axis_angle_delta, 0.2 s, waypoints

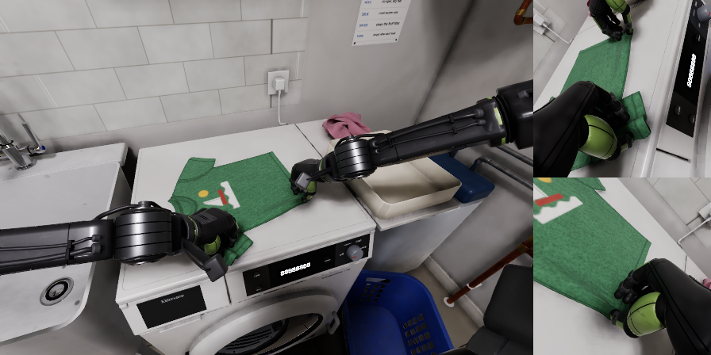R 483 -251 866, 5 1 -100, 98 20 5, 16, tips 15 33 124, 21 64 125, 4 64 125, -13 65 122, -28 67 109. L 387 -23 865, 4 -4 -100, -67 74 -6, 16, tips 15 -33 123, 21 -64 125, 4 -64 125, -13 -65 122, -28 -66 109. Base. Head -18 42. Camera 101 -27 1317, 71 -23 -67, -31 -95 0

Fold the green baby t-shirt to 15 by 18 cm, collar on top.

right position: 0.0 0.0 -0.2; rotation: -0.25 0.97 0.06 0.1; gripper: 2.6; thumb: -0.1 -0.8 0.1; index: 0.0 0.1 0.0; middle: 0.0 0.1 0.1; ring: 0.0 0.1 0.0; little: 0.0 0.1 0.0
left position: 0.0 0.0 -0.2; rotation: 0.75 0.66 0.07 0.2; gripper: 2.6; thumb: 0.0 0.9 0.2; index: 0.0 -0.2 0.0; middle: 0.0 -0.1 0.0; ring: 0.0 -0.1 0.0; little: 0.0 0.0 0.0
base: 0.0 0.0 0.0
